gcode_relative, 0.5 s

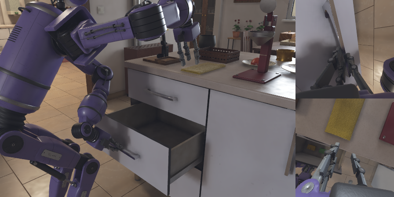R 534 -429 996, 34 0 -94, 14 -99 5, 45. L 253 -189 542, 74 1 -67, -67 0 -74, 12. Camera -383 -1092 1217, 65 68 -35, 72 -69 0

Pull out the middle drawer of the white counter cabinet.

T2 G91 G1 X-33.8 Y-0.4 Z0.0 A0.0 B0.0 C0.0 S0.1
